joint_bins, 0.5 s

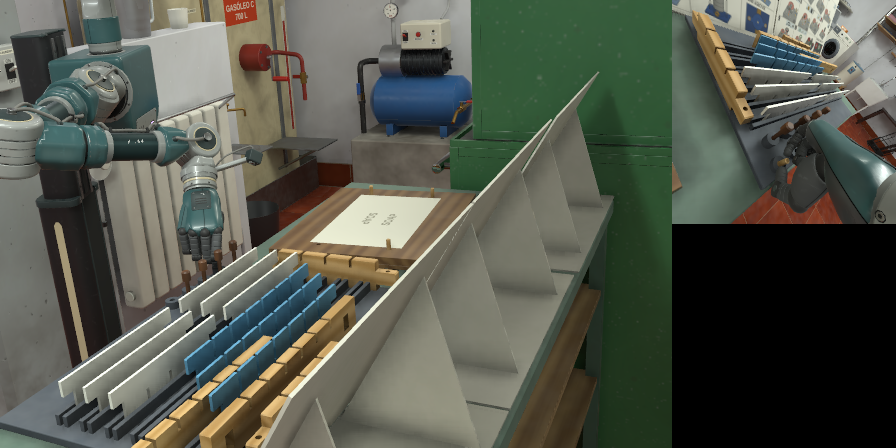R joints 46 91 -62 134 48 -98 123, 350 -402 28, 0 1 -100, 21 -98 -1, 8, tips 18 31 107, 18 64 108, 6 43 74, -10 41 66, -21 39 60. Torso joints 654. Base. Camera 723 -1660 551, -12 93 -34, 99 10 -7

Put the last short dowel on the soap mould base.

128 128 128 128 128 128 128 1 128 132 128 129 121 128 128 128 128 128 128 128 128 128 128 128 128 128 128
